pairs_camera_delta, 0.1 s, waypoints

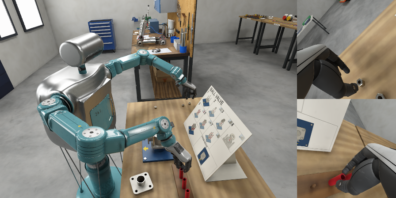R 145 302 786, 5 86 51, 75 30 -59, 8, tips 15 30 124, 15 63 125, 7 43 74. L 307 -10 1330, 6 86 50, -100 5 3, 16, tips 15 -25 124, 15 -69 125, 6 -43 74. Base. Camera 740, -5 -86 -51

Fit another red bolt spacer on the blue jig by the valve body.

R: position x=+0 y=+4 z=+2 rotation rx=+0.0 ry=+0.1 rz=+0.0 grip=-3 thumb thumb_x=+0 thumb_y=-1 thumb_z=+0 index index_x=+0 index_y=-1 index_z=-1 middle middle_x=+0 middle_y=+0 middle_z=+0 | L: position x=+0 y=+0 z=+0 rotation rx=+0.0 ry=-0.4 rz=-0.4 grip=+1 thumb thumb_x=+0 thumb_y=-1 thumb_z=+0 index index_x=+1 index_y=+1 index_z=+0 middle middle_x=+1 middle_y=+0 middle_z=+0 | base forward=+0 left=+1 turn_left=+0.0
